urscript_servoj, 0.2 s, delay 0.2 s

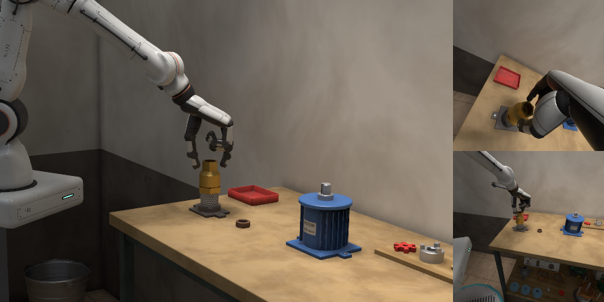R joints -29 5 121 21 23 -45, 516 312 146, 1 -1 -100, 71 70 0, 34, tips 21 28 177, 21 105 178, 9 62 105, -14 57 94, -30 56 85. Torso joints 498. Base. Camera 1475 -1475 585, -44 87 -20, 89 46 2
servoj([-0.5019, 0.0889, 2.1114, 0.3722, 0.3992, -0.7780])
rq_move(192)
set_thumb([0.021, 0.028, 0.177])
set_index([0.021, 0.105, 0.178])
set_middle([0.009, 0.062, 0.105])
set_ring([-0.014, 0.057, 0.094])
set_little([-0.030, 0.056, 0.085])
set_torso([0.498])
set_base([0.000, 0.000, 0.0000])

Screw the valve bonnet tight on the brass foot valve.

servoj([-0.4376, 0.1318, 2.0591, 0.5894, 0.5767, -1.2947])
rq_move(196)
set_thumb([0.021, 0.030, 0.177])
set_index([0.021, 0.102, 0.178])
set_little([-0.030, 0.056, 0.084])
